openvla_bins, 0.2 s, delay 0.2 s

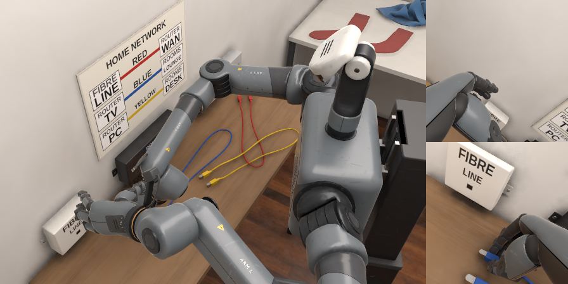R -223 230 1265, -11 81 57, -87 -36 35, 9, tips 16 35 124, 25 60 125, 6 61 124, -13 40 67. L -201 103 899, -12 -26 96, 97 -24 5, 96, tips 17 13 122, 29 -106 123, 6 -107 125, -18 -107 121. Base. Camera 1077, 0 -71 -71

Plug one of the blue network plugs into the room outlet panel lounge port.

128 128 128 128 128 128 26 128 128 128 128 129 128 128 131 128 128 128 128 128 128 128 128 128 128 255 128 128 128 128 128 128 128 128 128 128 128 128 128 128 128
